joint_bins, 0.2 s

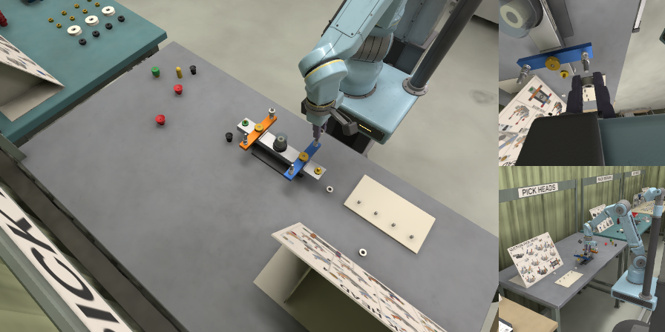R joints -28 17 -27 116 7 59 61, 469 70 137, 0 17 -98, -100 0 0, 15. Torso joints 481. Base. Camera 951 228 775, -40 -31 -86, -63 78 1

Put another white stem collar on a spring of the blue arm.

147 129 136 131 155 135 95 0 128 128 128 128
